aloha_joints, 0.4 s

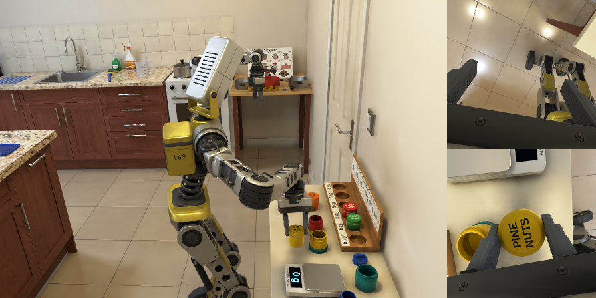R joints 100 76 -116 132 -108 94 -27, 304 -358 91, -3 -34 -94, -99 10 0, 52. L joints 0 123 19 108 127 -96 25, 333 362 351, 0 0 -100, 0 -100 0, 110. Torso joints 417. Base. Camera -52 -1447 920, 10 91 -41, 99 -14 -6
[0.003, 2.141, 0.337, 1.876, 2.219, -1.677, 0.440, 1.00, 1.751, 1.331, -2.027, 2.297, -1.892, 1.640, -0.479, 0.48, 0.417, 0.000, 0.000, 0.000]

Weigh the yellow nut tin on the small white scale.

[0.003, 2.141, 0.337, 1.876, 2.218, -1.676, 0.441, 1.00, 1.772, 1.589, -1.973, 2.136, -1.993, 1.577, -1.043, 0.39, 0.417, 0.000, 0.000, 0.000]
